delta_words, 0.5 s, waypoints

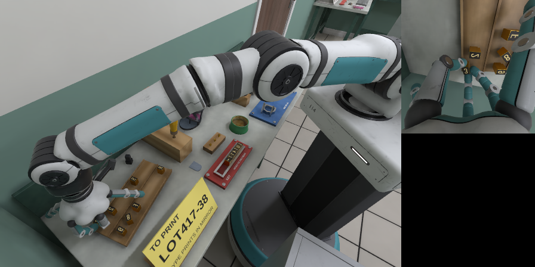R -246 541 216, -4 100 1, 29 2 -96, 15, tips 0 -18 147, 112 -36 130, 6 9 147, -10 15 147, -113 -37 129. Base. Camera 1379, 2 71 71, 100 -4 0

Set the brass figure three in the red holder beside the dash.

R up 11 close 15t500504498i496502504m500500498r502497498l508503507 B500500500
